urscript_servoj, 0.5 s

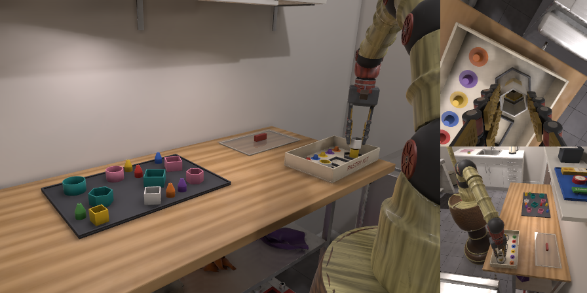R joints 76 43 19 56 0 63 5, 209 -737 80, 0 1 -100, -99 -14 0, 35. Torso joints 249. Base. Camera 125 512 446, 41 -85 -33, -90 -45 2
servoj([1.3336, 0.7468, 0.3267, 0.9750, 0.0014, 1.0959, 0.0941])
rq_move(188)
set_torso([0.249])
set_base([0.000, 0.000, 0.0000])

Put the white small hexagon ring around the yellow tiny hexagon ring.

servoj([1.3336, 0.7703, 0.3464, 0.9771, 0.0015, 1.0487, 0.0938])
rq_move(207)
